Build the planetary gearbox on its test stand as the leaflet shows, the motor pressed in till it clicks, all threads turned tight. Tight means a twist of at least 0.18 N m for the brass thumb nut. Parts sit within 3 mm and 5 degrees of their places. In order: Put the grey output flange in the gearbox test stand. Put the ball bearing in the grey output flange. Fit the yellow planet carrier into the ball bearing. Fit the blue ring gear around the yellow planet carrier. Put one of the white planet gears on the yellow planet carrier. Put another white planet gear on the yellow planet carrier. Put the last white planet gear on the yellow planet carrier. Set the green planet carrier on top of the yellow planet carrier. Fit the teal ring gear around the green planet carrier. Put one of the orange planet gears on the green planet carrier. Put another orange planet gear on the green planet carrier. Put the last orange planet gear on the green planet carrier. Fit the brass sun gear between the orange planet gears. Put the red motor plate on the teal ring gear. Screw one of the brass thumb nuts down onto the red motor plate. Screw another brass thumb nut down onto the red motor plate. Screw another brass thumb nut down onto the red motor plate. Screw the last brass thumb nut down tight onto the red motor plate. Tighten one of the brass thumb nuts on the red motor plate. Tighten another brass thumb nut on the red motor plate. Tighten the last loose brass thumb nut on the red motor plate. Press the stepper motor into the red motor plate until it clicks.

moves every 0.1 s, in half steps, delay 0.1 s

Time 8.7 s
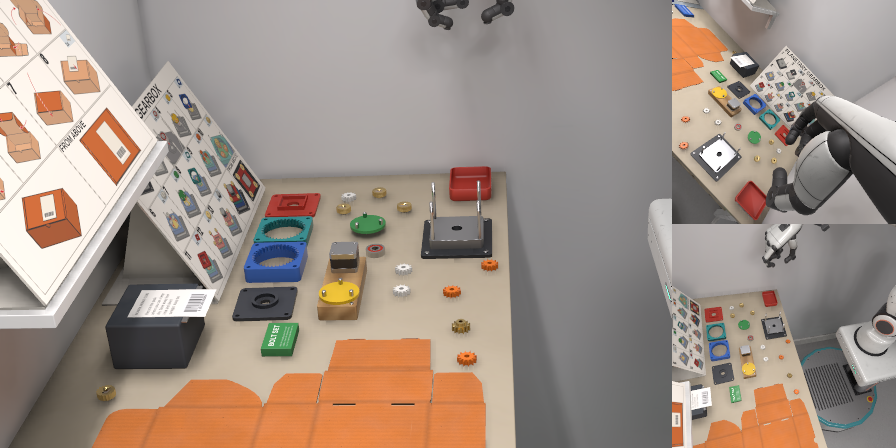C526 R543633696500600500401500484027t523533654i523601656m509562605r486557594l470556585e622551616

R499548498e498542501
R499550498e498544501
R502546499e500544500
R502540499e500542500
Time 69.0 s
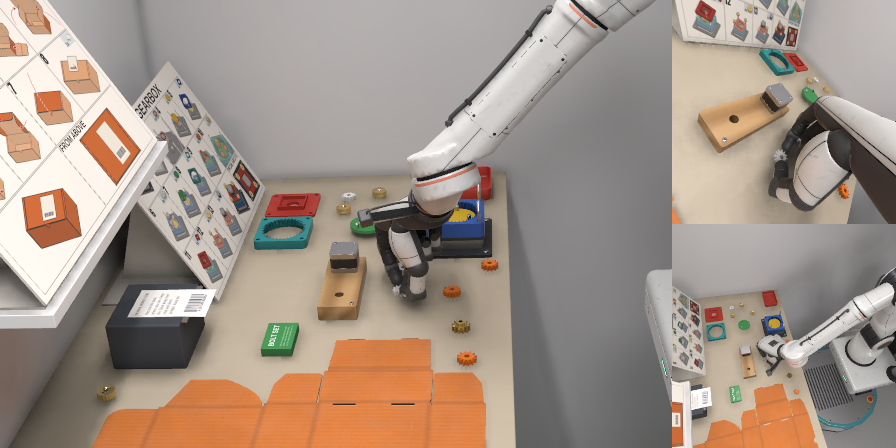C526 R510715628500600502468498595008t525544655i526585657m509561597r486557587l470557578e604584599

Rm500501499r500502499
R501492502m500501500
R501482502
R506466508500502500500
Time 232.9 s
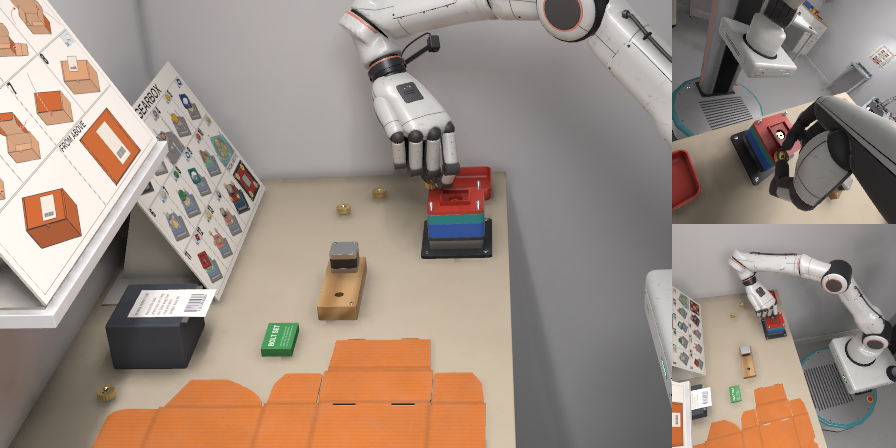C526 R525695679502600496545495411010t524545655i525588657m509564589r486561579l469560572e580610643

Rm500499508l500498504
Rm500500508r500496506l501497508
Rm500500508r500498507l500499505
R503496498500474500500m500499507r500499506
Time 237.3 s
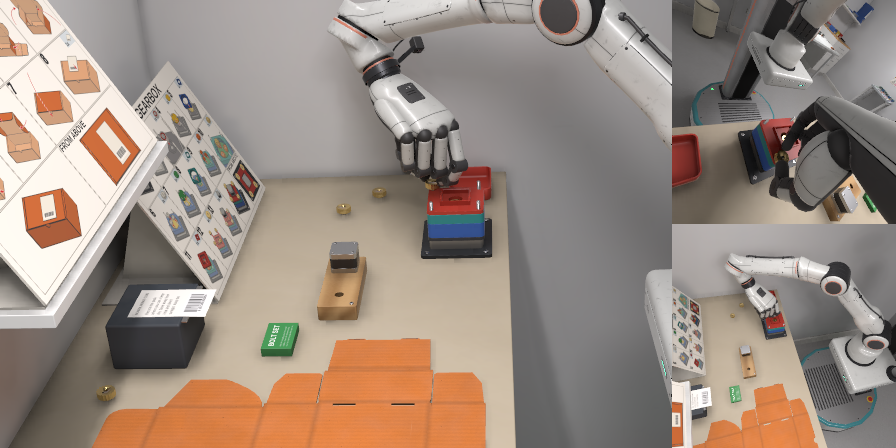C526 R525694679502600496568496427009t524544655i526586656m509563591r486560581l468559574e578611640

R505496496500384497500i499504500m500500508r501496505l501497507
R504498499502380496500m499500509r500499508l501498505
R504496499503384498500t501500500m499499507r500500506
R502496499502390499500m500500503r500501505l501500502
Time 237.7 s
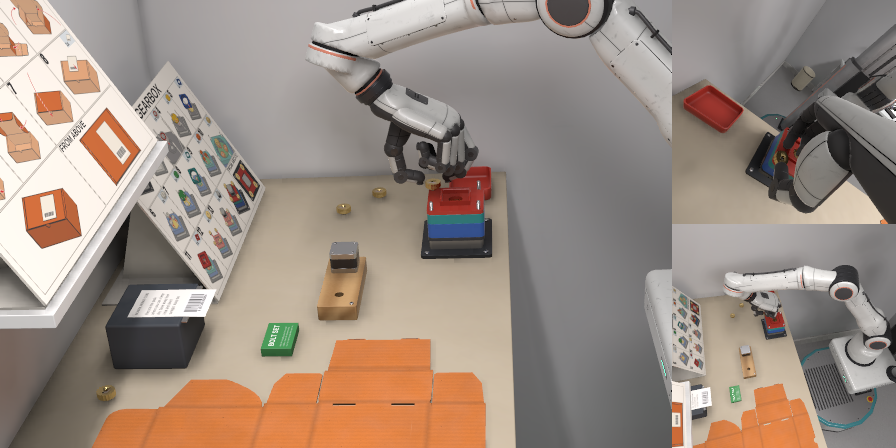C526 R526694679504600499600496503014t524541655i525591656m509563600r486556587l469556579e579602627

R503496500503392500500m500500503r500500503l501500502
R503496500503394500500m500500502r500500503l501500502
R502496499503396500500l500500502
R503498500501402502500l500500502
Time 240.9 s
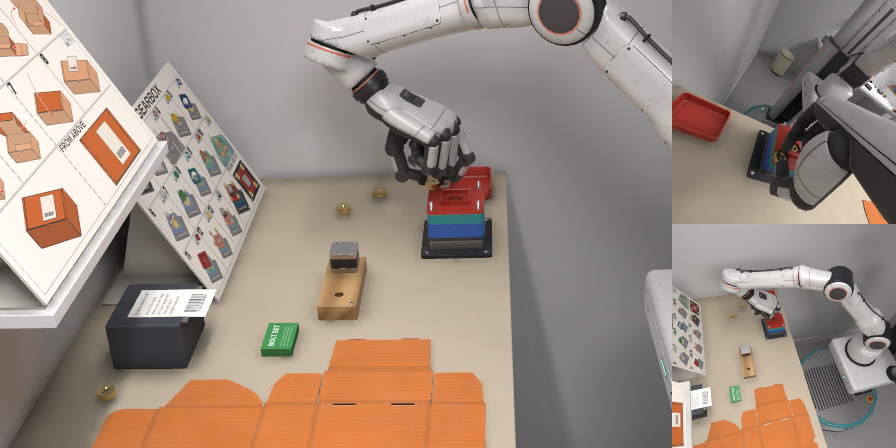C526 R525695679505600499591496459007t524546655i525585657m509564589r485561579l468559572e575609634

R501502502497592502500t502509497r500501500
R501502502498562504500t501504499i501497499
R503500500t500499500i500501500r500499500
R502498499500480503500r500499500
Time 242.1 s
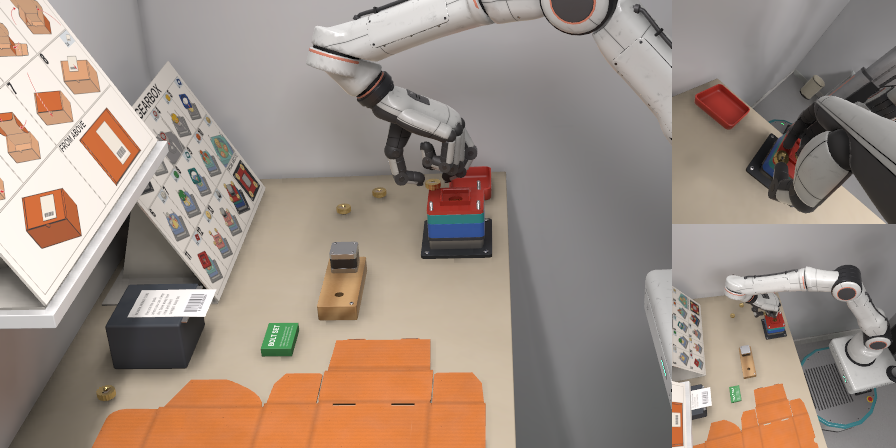C526 R526695679503600499599497514013t524541655i524591657m509561599r486558587l469556578e580601625

R503496500503390500500
R503496500503396500500m500500502r500500503
R503498500503398500500r500500503l501500501
R502498499501402502500r500500503l501500501
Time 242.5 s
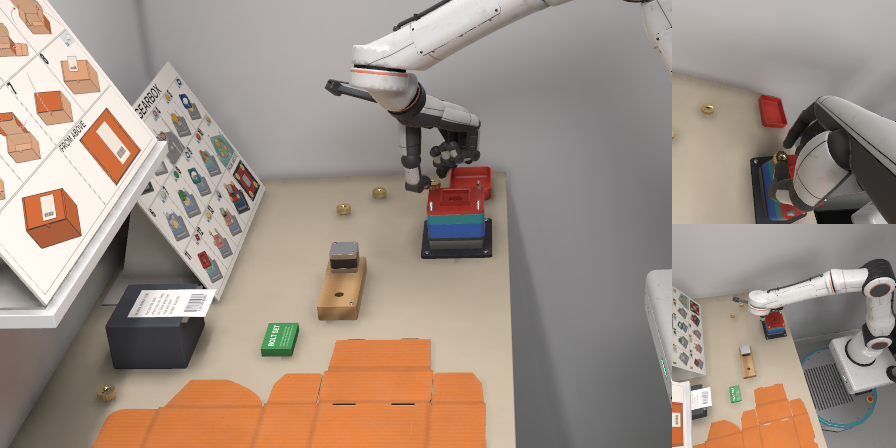C526 R526694680503600503557496582014t524542655i525592657m509562605r486558590l469555584e597587613

R503500500501406502500t500503500i500496500m500500501r500499503
R503502500501408502500t501505500i501495500
R502502499500412503500i501495500
R503498500501430504500t500499500i500498500
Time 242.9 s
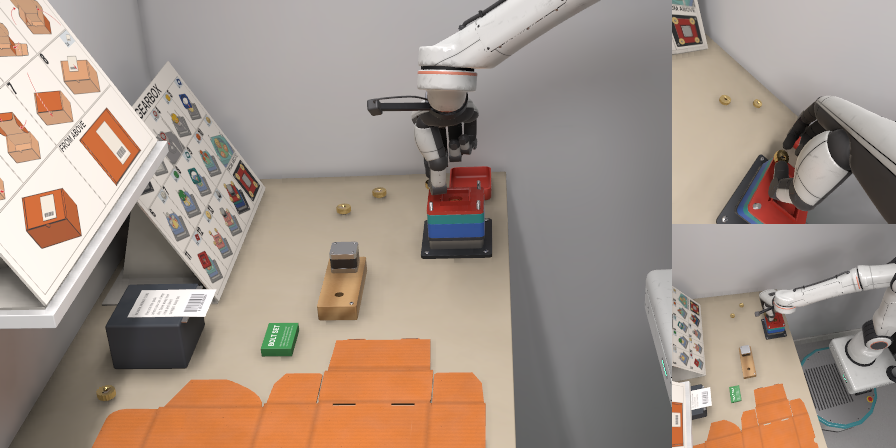C526 R526695680502600504489496599010t524544655i525589657m509561605r486557594l470555585e615581606

R502498503501464504500t500500499i500498498m500500499r500500499l500500499
R503498500500508503500t500501499i500497498m500500496r500501497l500501497
R500498497500552503500t500504499i500496498m500500495r500500496l501500496
R500498497501580502500m500500495r500500496l501501496
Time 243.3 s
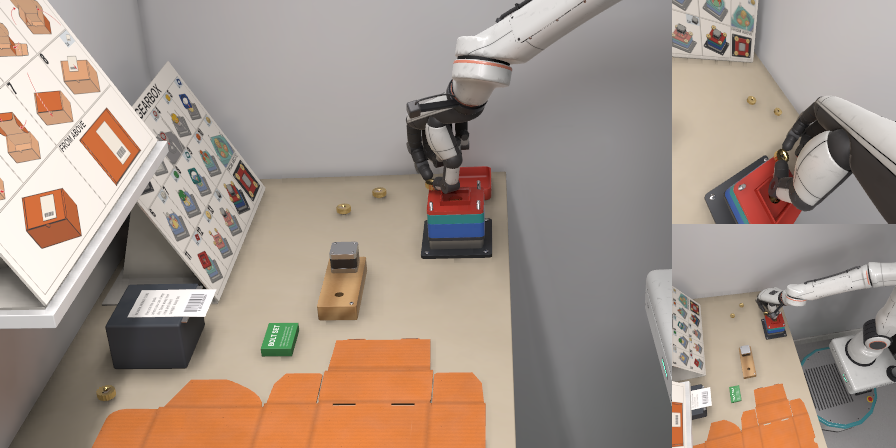C526 R526695681499600504462496593008t525545654i525586656m509562604r486557592l470556584e621580605

R500500497502592499500m500500496r500501497
R500502497500594497500t501504499i501496499r500501497l500501498
R499502498500596497500m500501498r500501497l500501498
R499502498499598498500t501506498i501495499m500501497r500501497l500501498
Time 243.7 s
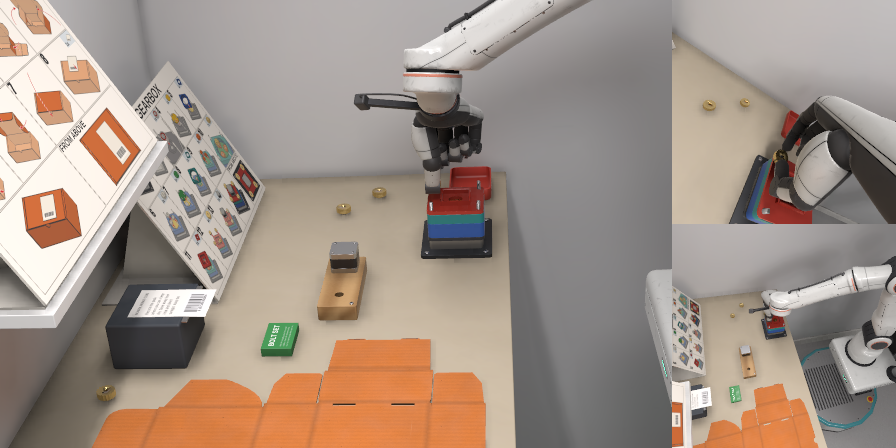C526 R527695680500600504526496596007t524545654i525585656m509562598r486558588l470557580e607583609

R498502497499602498500r500501497l500501498
R497504500498606497500t502508497i501494497m500500497l500500498
R497504500496612498500t502509497i501493497m500500497r499501497l501500498
R497504500497614500500i501492497l501500498
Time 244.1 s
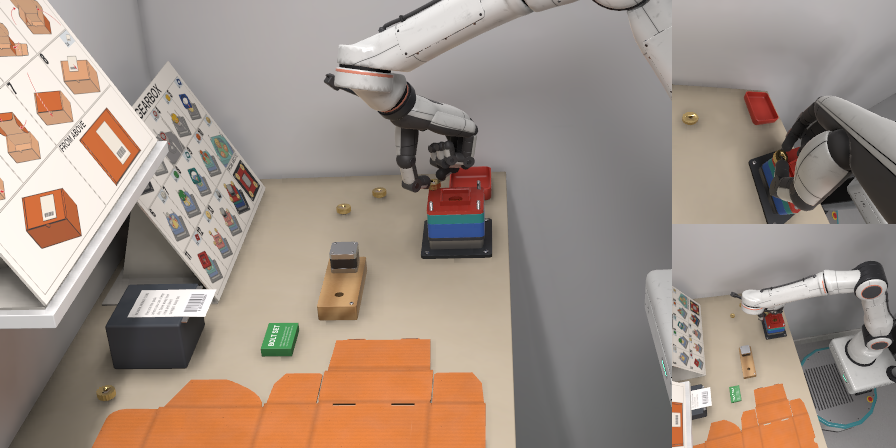C526 R526695679503600503586495551007t523545655i526585657m509563595r486559585l469558577e587594618

R498504501498616501500t502510496m500501497r499501497l500501498
R498504501498616501500i501491496r500502498l500501498
R498504501497616502500
R500504503497608502500t502510496i502491496m500500498r500501498l500501498
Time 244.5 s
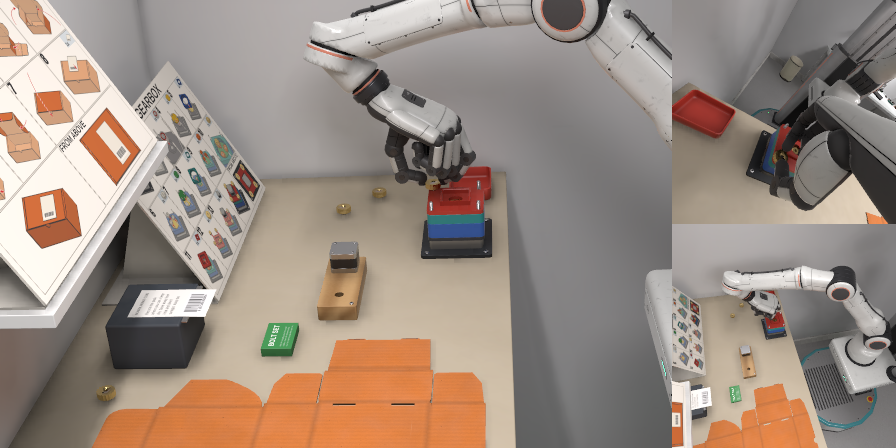C526 R525695678504600500594496467007t524546655i525585657m509563591r485560581l469559574e576607633

R501504504497596502500
R500504503497578502500t501506498i501494498m500500499r500500499
R501502502498542504500t500501500i500499500m500500501r500500501l500499501
R503500500498498504500t500499500i500501500
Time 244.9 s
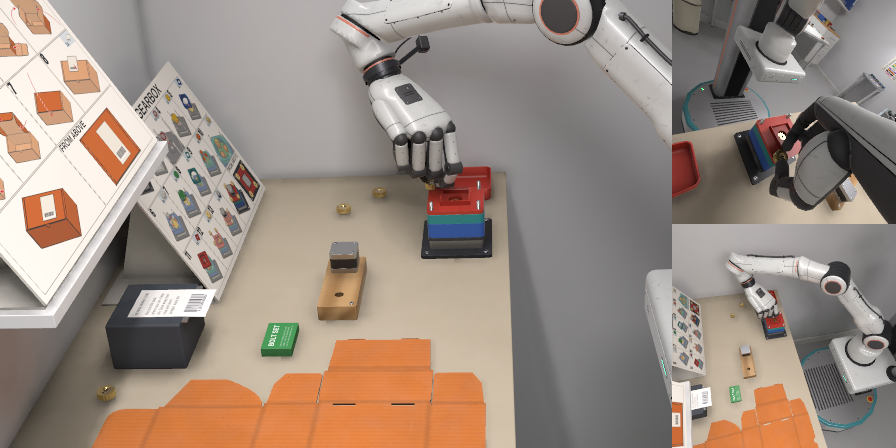C526 R524695679503600496549495413007t524546655i526585656m509563590r486561580l468560572e579611643

R504498499500452503500t500498500i500502500
R504496499500424503500t500497500i499503500
R503494498500406500500t500496500i499505500m500499503r500499502l501500502
R505496496502392499500t500498500m500499508r500497504
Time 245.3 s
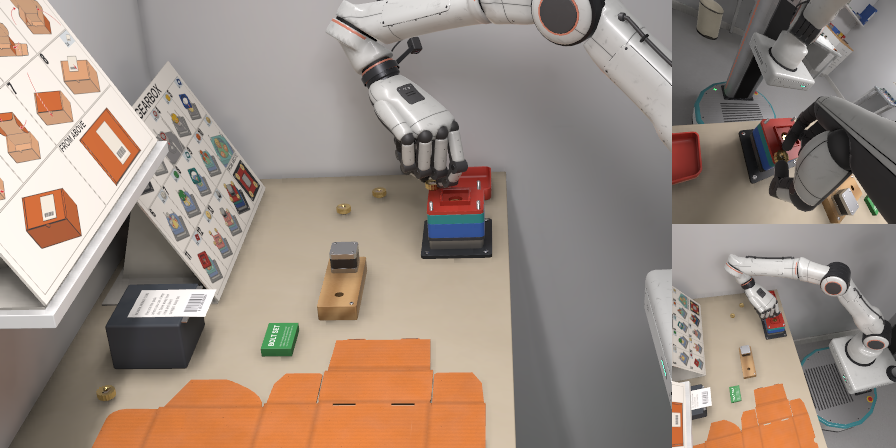C526 R525695679502600496570496428010t524544655i525587657m509564591r486560581l468559574e578610640

R505498496502384499500m500500508r500496506l502497505
R506496498503380498500i500501500m499500509r500498509l501499504
R504496499503382498500m499499507l500499503
R503496500503386498500m500500503r500501505l500500502
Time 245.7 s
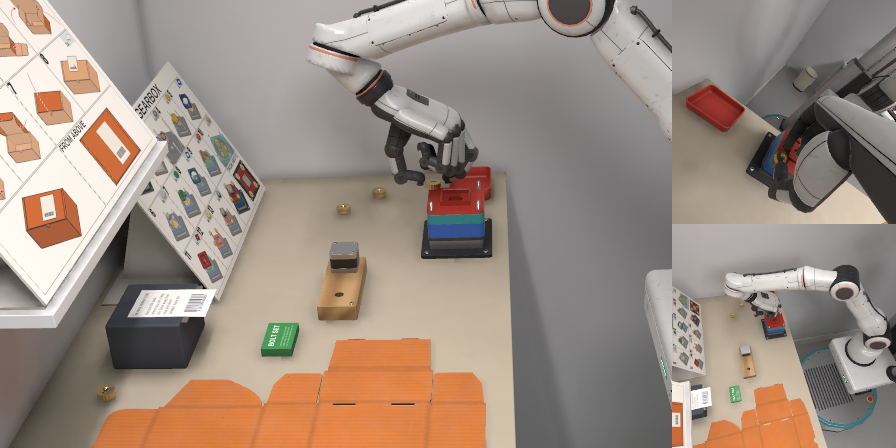C526 R526695679503600499600497505014t524542655i524591657m509563600r486556588l469556578e579602627

R503496500502390499500m500500503r500500503l500500502
R502496499502394499500r500500502l501500502
R503496500503396500500l501500502
R503498500501400502500l500500502
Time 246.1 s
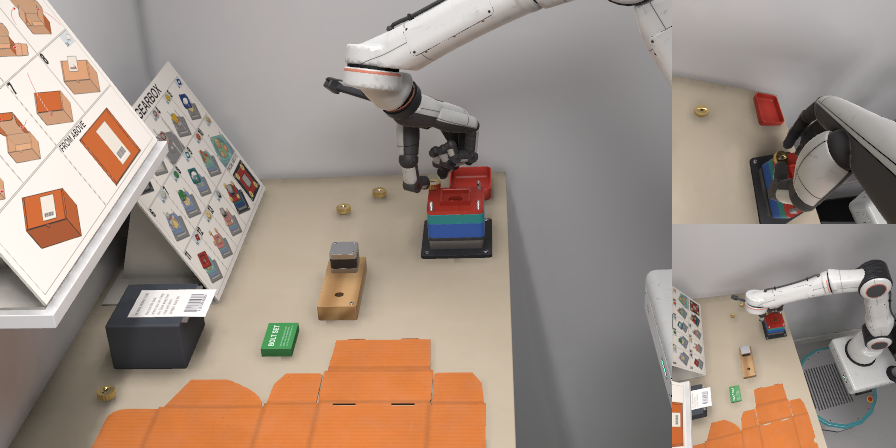C526 R526695680504600502564496577014t524542655i525592657m509562605r486557593l469557581e594589614

R503500500501404502500t500501500i500498500l501499503
R503502500502408503500t500505500i500495500
R503500500501412504500l501499502
R502500499500418503500i500494500
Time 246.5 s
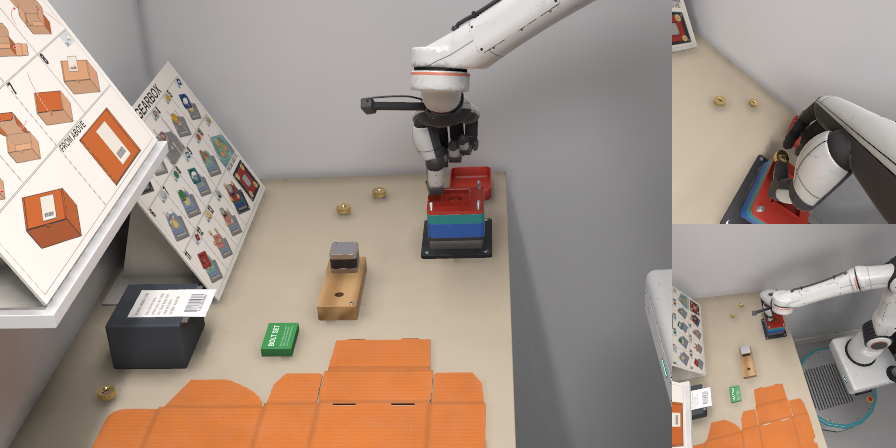C526 R526695680501600504496496600011t524543655i525590657m509562605r486557594l470556584e614581607

R503498500502448503500t500499499i500499499
R503498500501488504500t500501499i501497498m500500498r500500498l500500498
R503500500500534503500m500500496r500500496l500500497
R502500499500570500500t500503499i500496499m500500495r500500496l500500496
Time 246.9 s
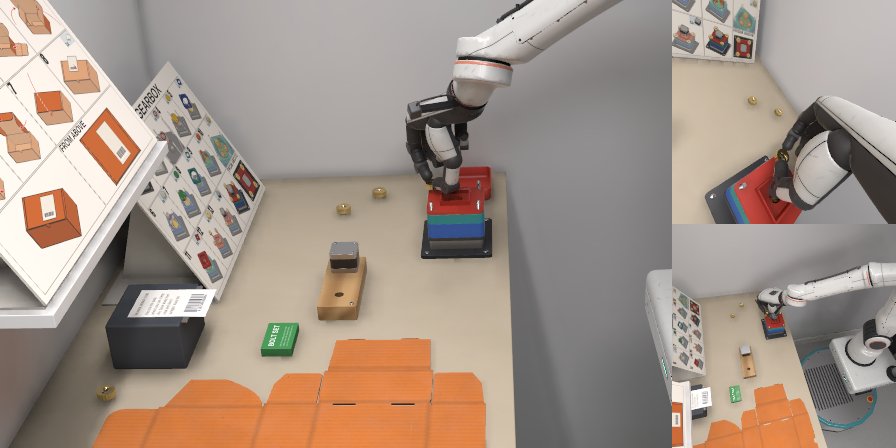C526 R526695680499600504459496591008t525545654i525587656m509562605r486557594l470555584e622580604

R500500497502586499500t500503499i500497499m500500495r500500496l501501497
R500500497502592499500t501504499m500500496r500501497l501501497
R499502498499594498500i500497499r500501497
R498502497499596498500t501505498m500500498l500501498
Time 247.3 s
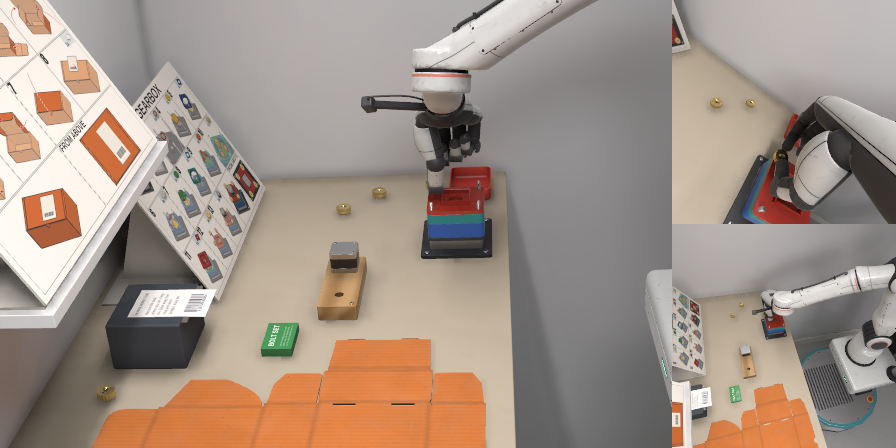C526 R527695680500600505517495598006t524545654i525585656m509562598r486557588l470556580e609582608

R498502497499600498500i501496499m500501498r499501497l500501498
R497502500498604497500t502506498m500501498l500501498
R497502500498608497500t502507498i501494498m500501497r500501497l500500498
R497504500497612500500t502508497r500502498l500500498
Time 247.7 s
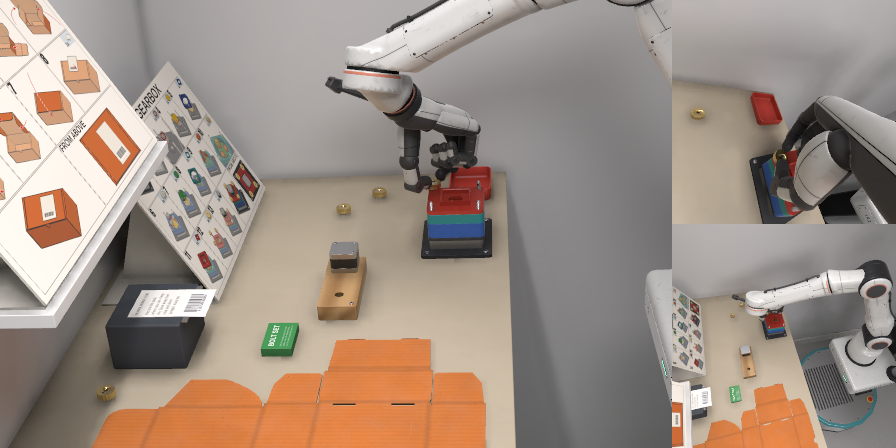C526 R526695679503600503580496559007t524546654i526585656m509563596r486558585l470558577e589592616

R498504501497614500500t502509497i501493497m500500497r500502498
R497504502497616500500i501492497r499501498l501501498
R498504504497618502500t502510496i502491496m500500497r500501497
R500504503497612502500l500501498
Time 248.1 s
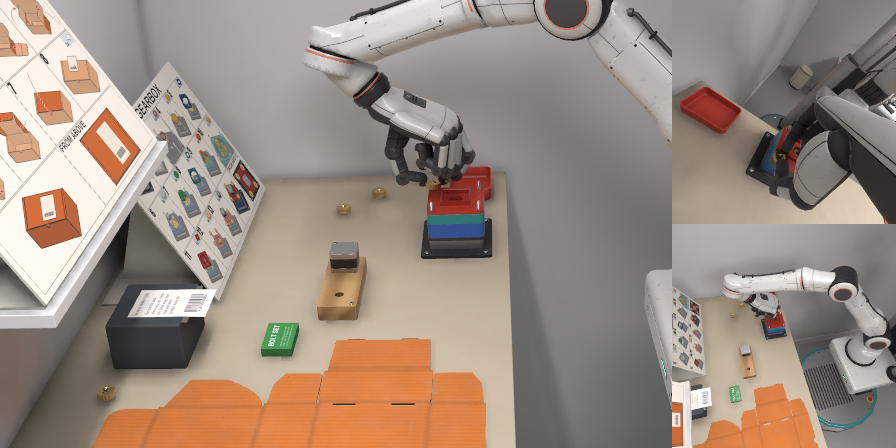C526 R525695678505600500597495478006t524546655i525585657m509563592r486560583l469558575e576606631

R501504504497602502500
R502504503497592502500t501508497i501492497m500501499r500501499
R502502503498560504500t500503499i500497499
R504500502t500500501i500501500m500500501r500500501l501500501
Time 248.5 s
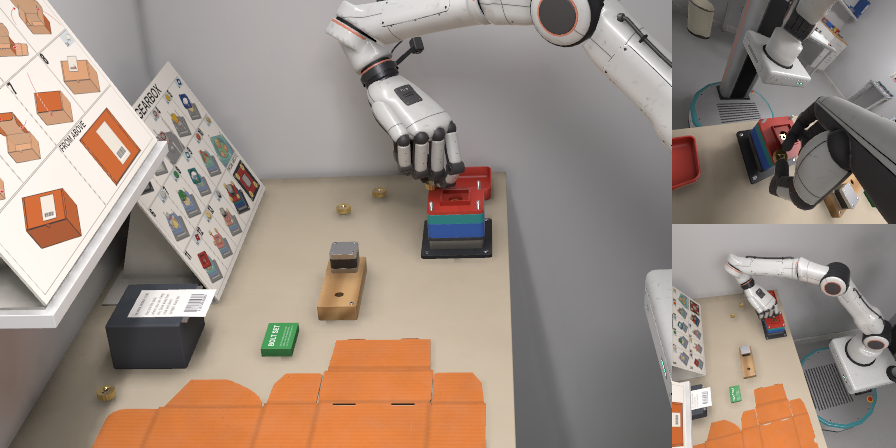C526 R524695679503600497553495415006t524546654i526585657m509563590r486561581l469559573e579611642

R503500500500504503500t500499500m500499501
Rt500498500i500502500
Rt500497500i499503500
Rt500495500i499506500m500500501
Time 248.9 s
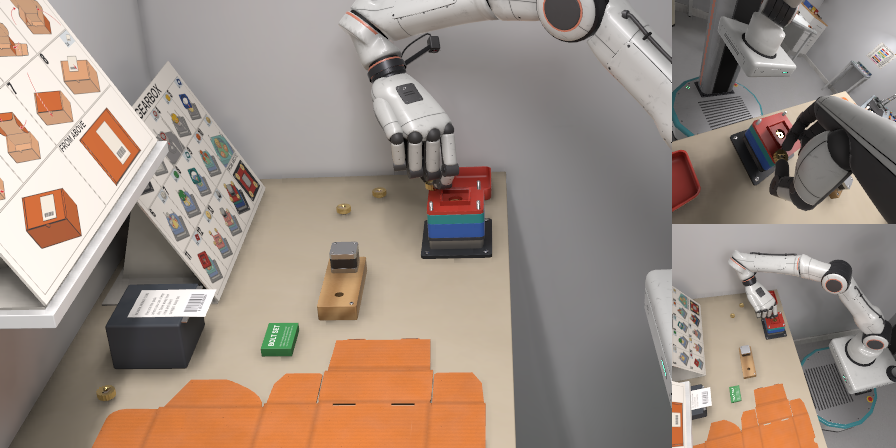C526 R524695679502600496544495410008t524545655i526586657m509563591r486561582l469559574e580610643

Rt500497500m500499507r500499503l501498505
Rm500500509r500495505l500499505
Rm500500509r500496506l500500505
R503498498m500500507r500498505l500500504
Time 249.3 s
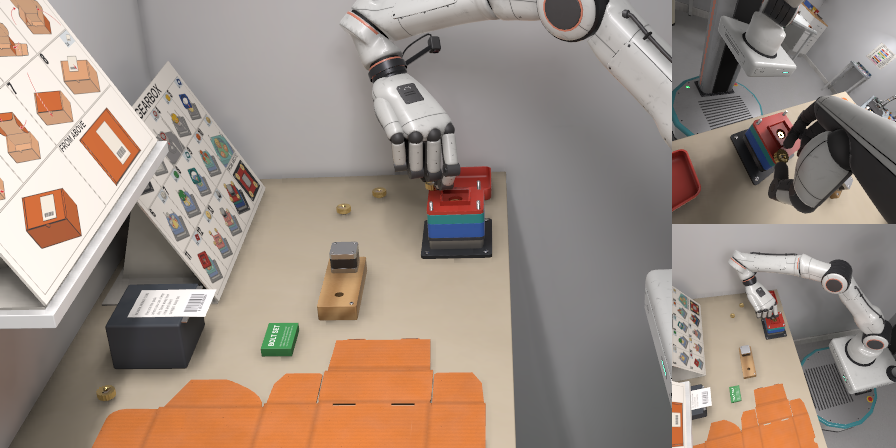C526 R525695679502600496544495410014t524541655i525592657m509562597r486559585l469557578e581610643

Rm500499505
Rm500500503r500500503
Rm500500502r500500503l500499502
hold
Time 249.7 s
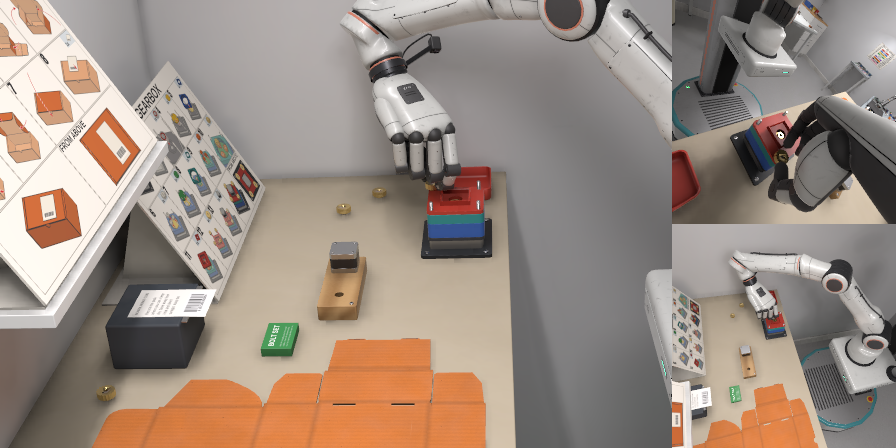C526 R525695679502600496544496410014t524541655i525592657m509562604r486556590l469557582e581610643

R502496499500486500500r500501502
R503494498500452500500r500501502l501499501
R504494495500424500500l501499501
R502496496500406500500l501499501
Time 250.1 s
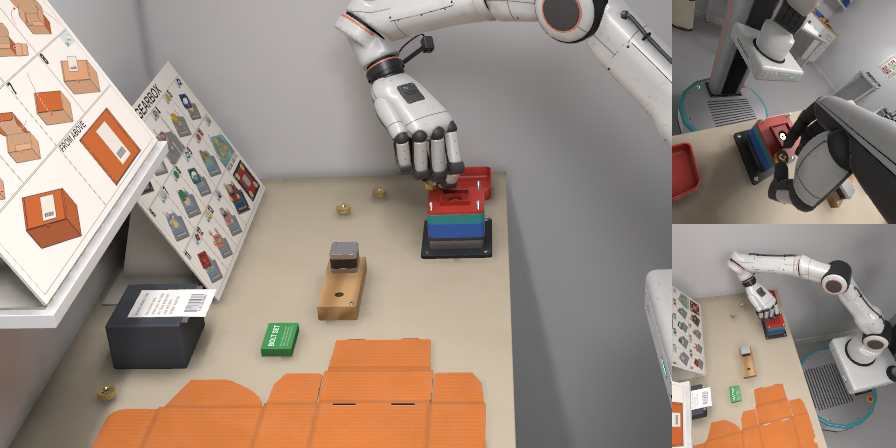C526 R525695679502600496558496419014t524541655i525592657m509562605r486557593l469556583e579610642

R503496498502392499500
R505496496503386498500
R505496496503382498500
R504496499503382498500
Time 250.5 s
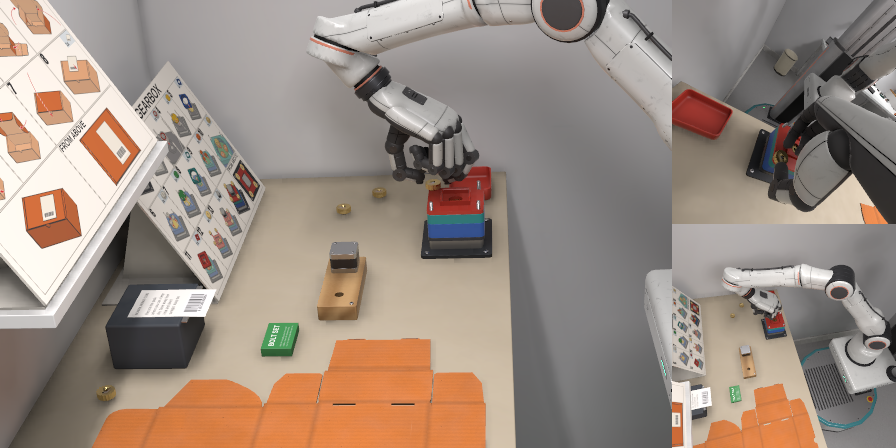C526 R526694679503600498598497483014t524541655i525592657m509562605r486557594l470555584e577605630

R504496499503386498500
R504496499502390499500
R503496500503394500500
R502496499503398500500
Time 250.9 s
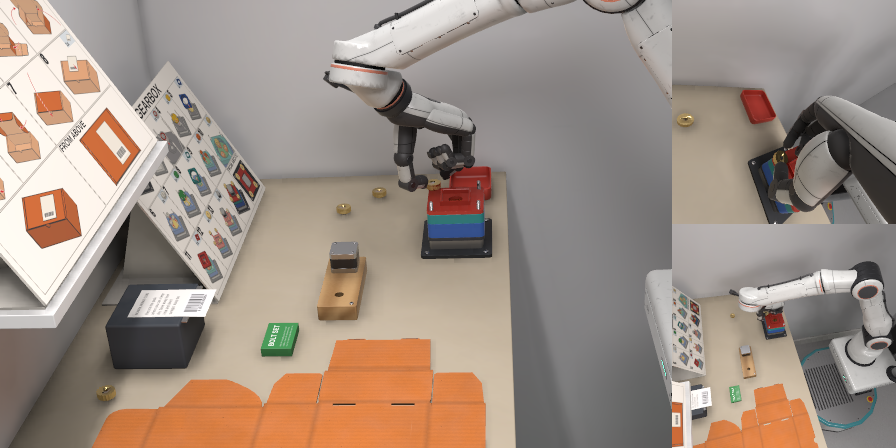C526 R527695679504600501577496564014t524541655i525592657m509562605r486557594l470555584e590591616

R502498499503402500500
R503500500501404502500t500501500i500499500
R503502500501410504500t500505500i500495500
R502502499501412504500
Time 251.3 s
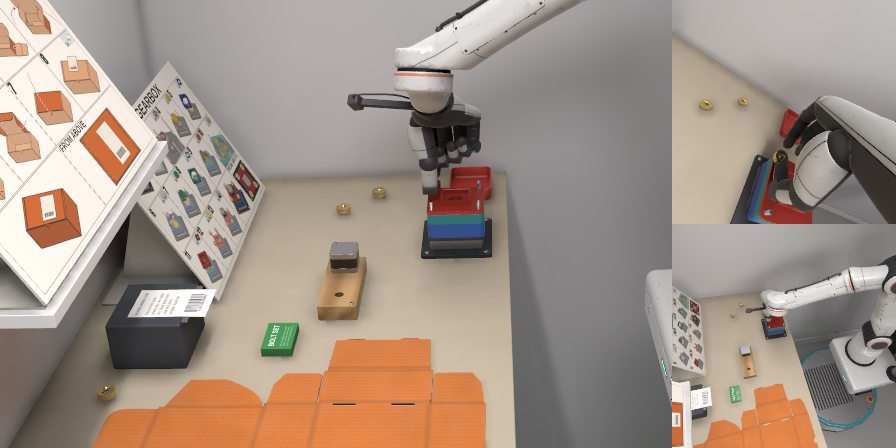C526 R526695680503600504512496599014t524542655i525592657m509562605r486557594l470555584e609582608

R502500499501418504500i500495500
R503498500501450504500t500498500i500499500
R501498502501490504500t500500499i500497499m500500499r500500499l500500499
R502498499501536502500t501501499i501497498m500500496r499500496l500501497
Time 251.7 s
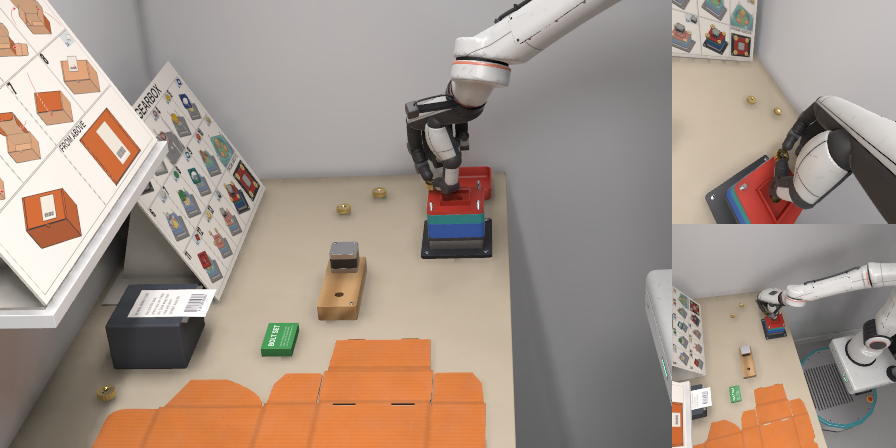C526 R526695680499600504459496591008t524545655i525587657m509562605r486557594l470555584e622580604

R500498497500572500500t501504499i501495498m500499495l501500496
R500500497500590500500m500500495r500500496l501501496
R500502497500594500500m500500496r500501497l500501497
R499502496500594497500t501504499i500497499m500501497r500501497
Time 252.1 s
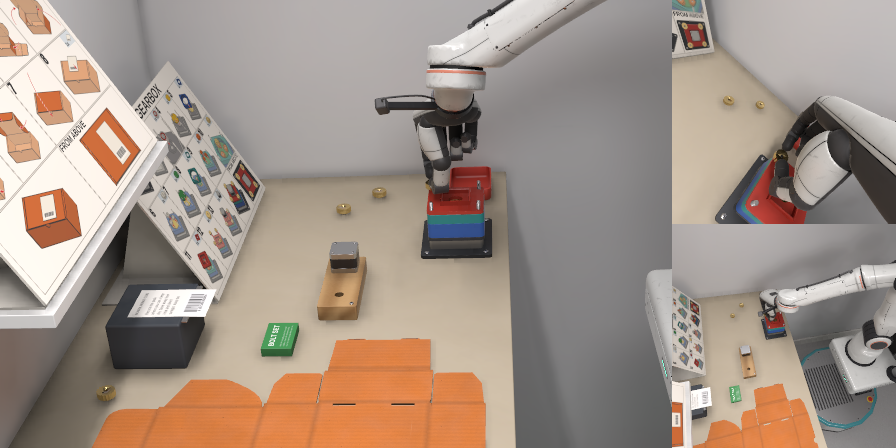C526 R527695680500600504501496600006t524545654i526585656m509561600r486557590l470556581e614581607

R498502497499596496500t501506498i500496499m500501497r500501497l500501498
R497502500499602498500t501507498m500501497r500501497l501501498
R497502500499606498500t502508497i501495498m500500497r500501497l501501497
R497502500498608497500i501494498m500500497r500501497
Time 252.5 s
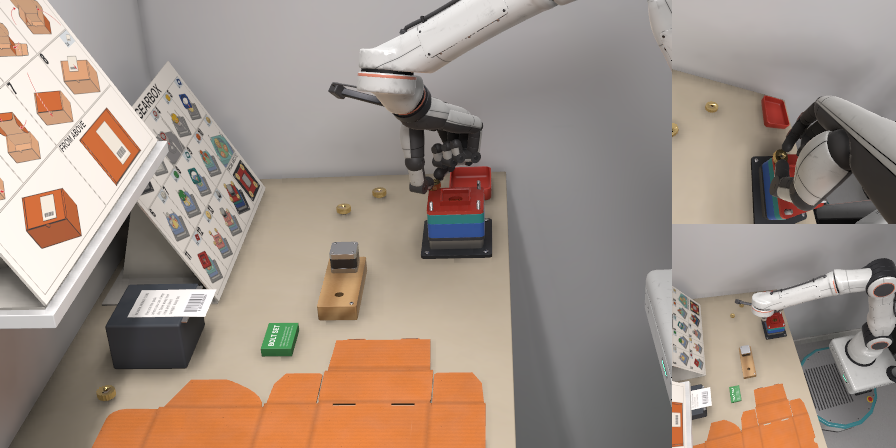C526 R527695679502600504569496573006t523545655i525584656m509563596r486558586l469558578e594589614

R497504500497612500500t502509496i501493497m500500497r499501497l500500498
R498504501497616500500t502510496i501492497m500501497r499501497l500500498
R498504501497618500500
R500504503498618501500m500501498r500502498l500501498
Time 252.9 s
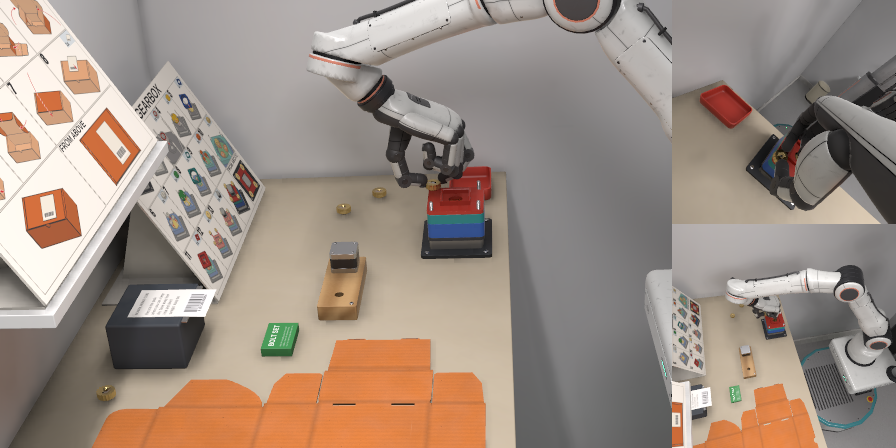C526 R526695678504600501600496498006t524546655i525584656m509563592r486559582l469558575e578603627

R500504503497610502500
R502504503497600502500
R502504503497590502500t502508497i501494497m500500499r500501499
R503502500500558503500t501503499i500498499r500500499
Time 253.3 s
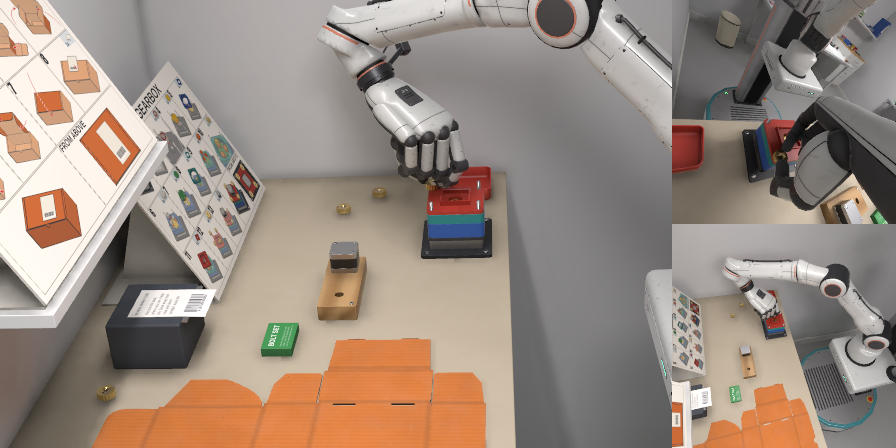C526 R525695678504600497566495425007t523546655i525584657m509564590r486561581l469559573e577611641

R503500500500518503500t500499500i500501500m500500501r500499500
R504498499498470504500m500500501
R506496498500432503500t501498500i500502500
R503494498500412500500t500497500i499503500
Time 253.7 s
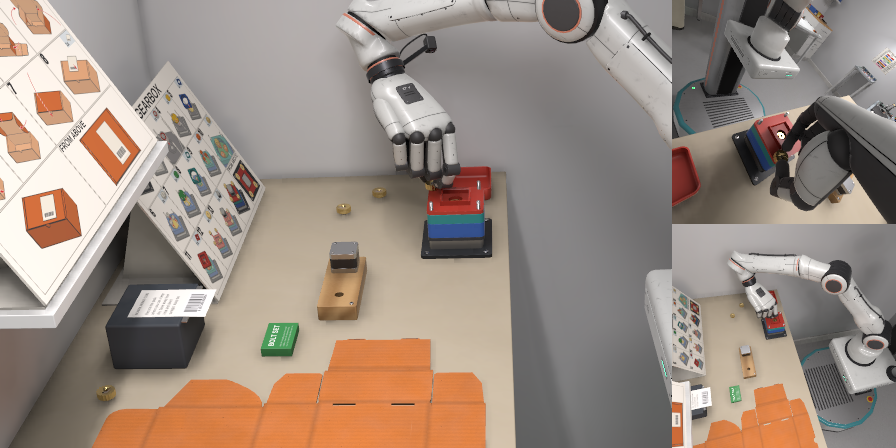C526 R525695679502600496553495415008t523545655i525585656m509564591r486560581l469559573e579611642

R502494496502398499500t500495500i499506500m500499502r500500502l500499502
R505498496502386499500t500498500m500499507r500499503
R505498496502382499500t501499500m500498510r500498509l501497507
R504496499502382496500m500499510r500499506l501499504
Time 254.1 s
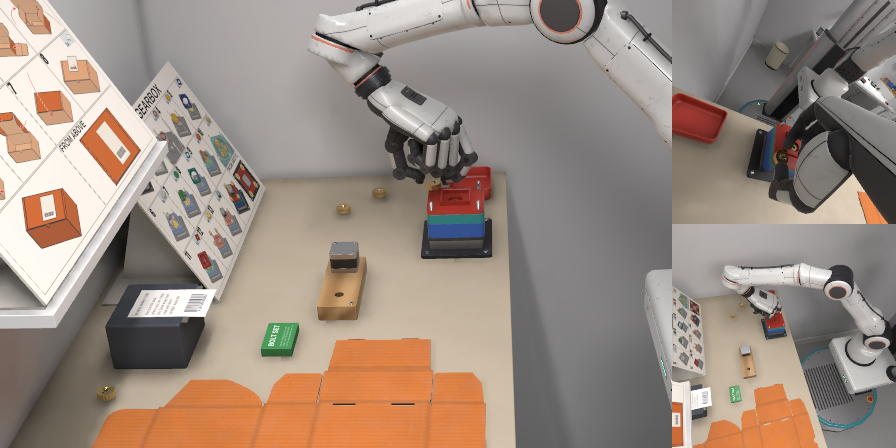C526 R526695679503600498597497474014t523541655i525590656m509563593r486560582l468558574e577606632

R504494499503384498500m499500507r500499504
R504496499502388499500r500500503l500500502
R503496500503392500500m500500502
R502496499503394500500r500500503l500500502
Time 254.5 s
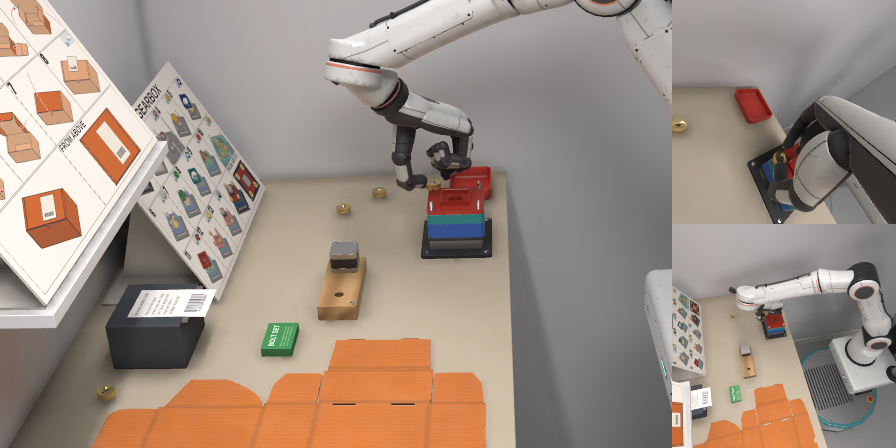C526 R527695679504600501582496557014t524541655i524592657m509562604r486558589l469557579e588593618

R502498499503398500500m500500501r500500503l501500502
R503500500501404502500l501500502
R503502500501406502500t500505500i501495500r500499502l501499503
R503500500500410503500m500500501
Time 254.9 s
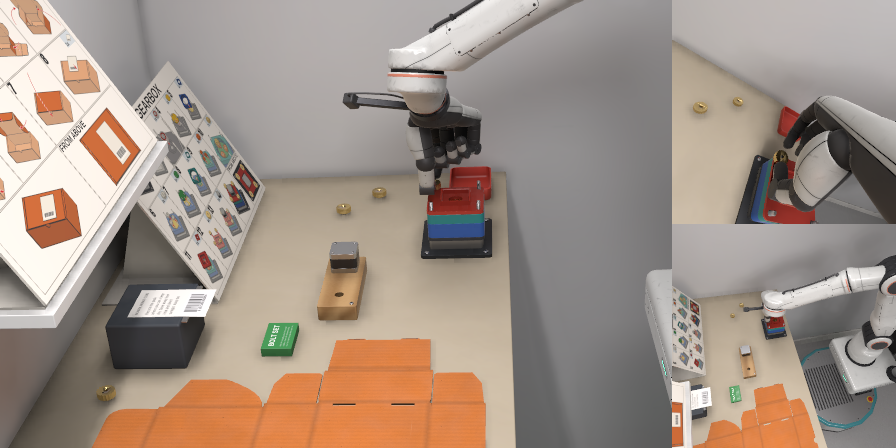C526 R526695680502600503520496598014t524541655i524592657m509562605r486558593l469556582e608583609

R502500499500412503500i501495500
R501498502501436504500t500498500i500498500
R501498502501472504500t500500499i500498499m500500499r500500499
R502498499501518504500t500501498i500497498m500500496r500501496l500500498
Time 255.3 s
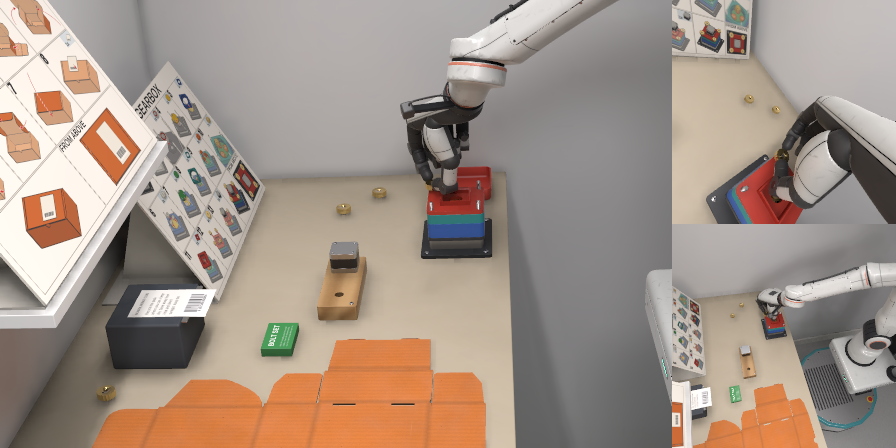C526 R526695680500600504460497592008t524545655i525587657m509561605r486557594l470556584e621580605

R503498498501560502500t500504498i500495498m500500495r500500496l501500496
R500500497500586500500t500503499i500497499m500500495r500500496
R500500497502594499500t500503500i500496499m500500496r500501496l501501497
R499502496502594499500i501496499m500501496l500501497
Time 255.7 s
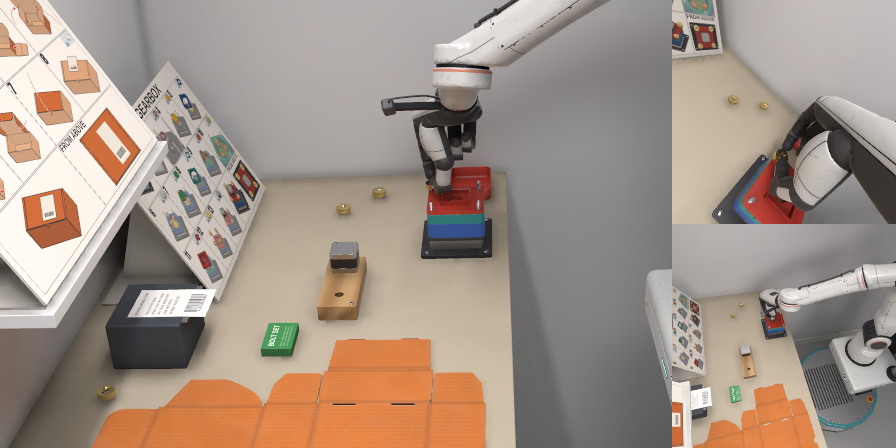C526 R527695680499600504495496600006t524546653i525585656m509561600r486557590l470556581e615581606

R498502497499596498500t501505499i501495498m500501497r499501497
R499502498498598497500t501506498i501494498m500501497r499501497l500501497
R499502498498602497500t502507497m500500497r499501497
R497504500499608498500t502508497i501493497m500500497r500501497l500501497
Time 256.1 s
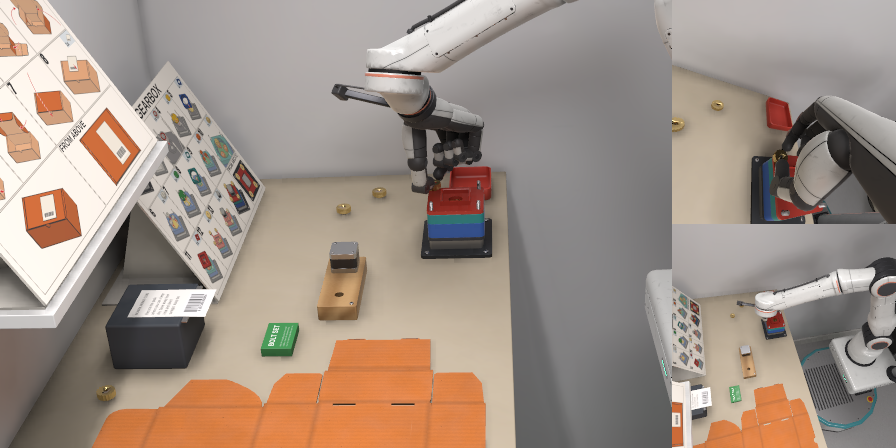C526 R527695679502600504562496578007t524546654i525585656m509563596r486558586l470557578e596588613

R497504500499612498500t502509497i502492497m500500497r500501497
R497504500497614500500t502510496i502492496m500501497r500501497l500501498
R498504501496616501500
R500504503496618501500i501491495m500501498r500502498l500501498
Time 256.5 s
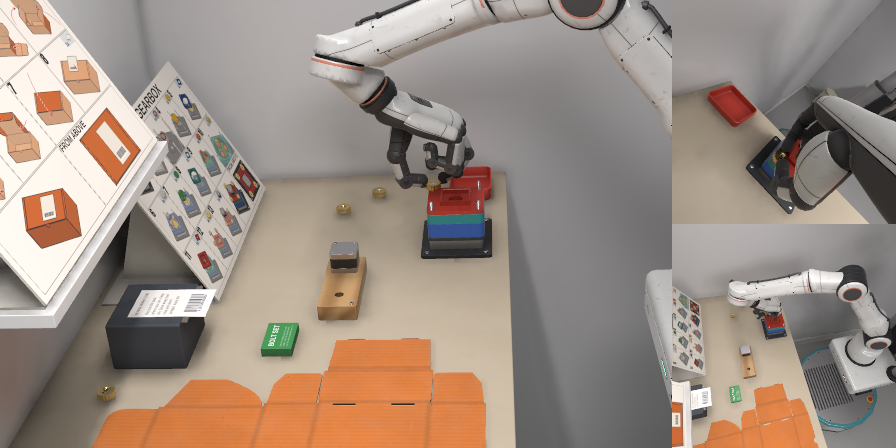C526 R526695678504600501600496507006t524546654i526585657m509563592r486559582l469558574e579601626

R500504503498616501500
R501504504498606501500
R502504503497594502500
R502502503497572502500t501505498i501495498
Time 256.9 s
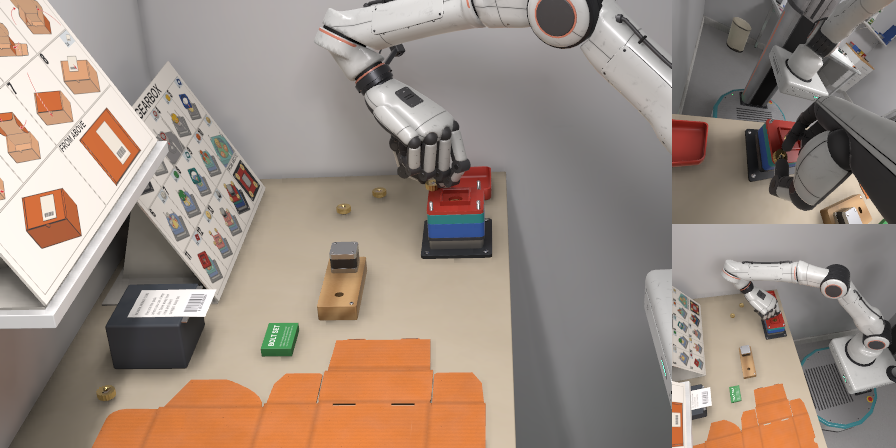C526 R525695678504600498571496430007t525546654i525585656m509564590r486561580l469559573e577611639

R504500502498536504500t500500501i500500501
R506498501498488504500t500499500i500501500
R506496498500446503500t501498500i500502500
R502496496498420501500t500497500i499503500
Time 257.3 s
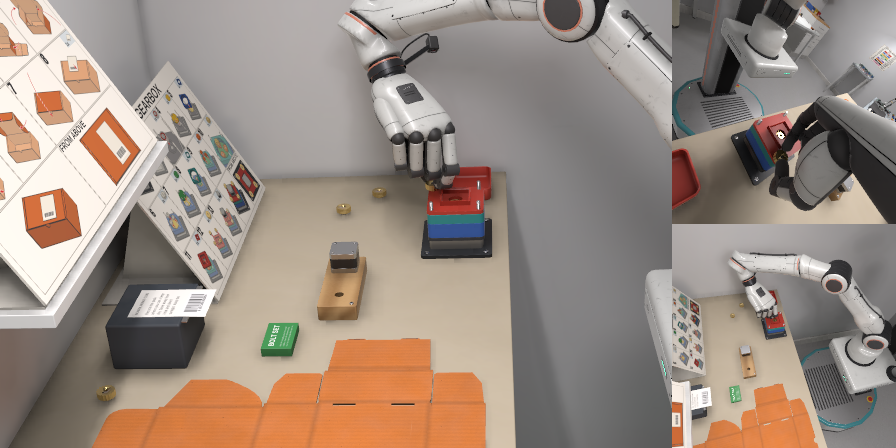C526 R525695679502600496550495413007t524546655i525585657m509564590r486561580l469559573e580610643

R502494496500402500500t500496500i499506500m500499504r500499502l500499502
R503496498502390499500t500498500m500499507r500500504l500500504
R505496496502384499500m500498510r500497508l501498507
R505498496503380498500m500500508r500499506l501499504
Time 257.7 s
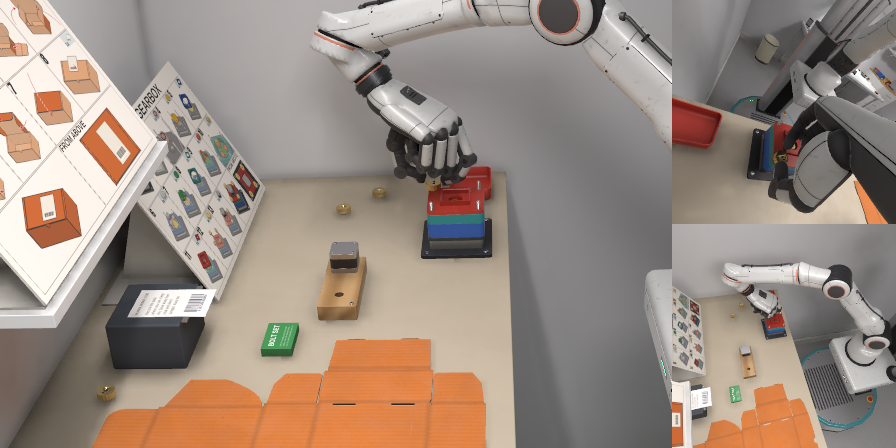C526 R526695679503600497594497465013t524542654i524591657m509563594r486560582l468559575e576607634

R504496499503384498500m500499507r499501505l502497505
R503496500503388498500m500500503r500498505l501498504
R503496500502392499500m500500503r500498505l501498504
R503496500503394500500
